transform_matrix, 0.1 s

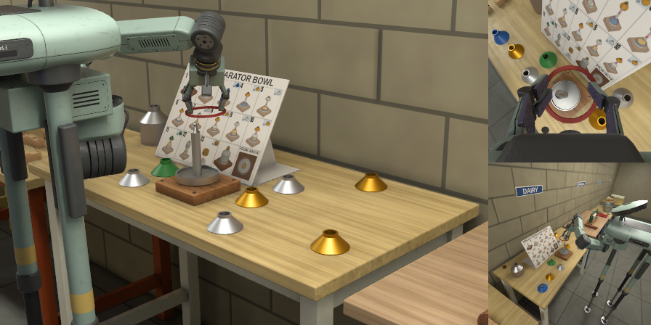R 612 148 231, 28 50 -82, 81 -58 -7, 72. Base. Camera -404 -1318 645, 58 75 -31, 79 -62 -3
matrix: 0.507 0.815 0.282 0.612 0.647 -0.576 0.500 0.148 0.569 -0.071 -0.819 0.231; gripper: 0.072
base: 0.000 0.000 0.000

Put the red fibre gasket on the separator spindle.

matrix: 0.509 0.818 0.270 0.590 0.651 -0.570 0.501 0.156 0.564 -0.079 -0.822 0.212
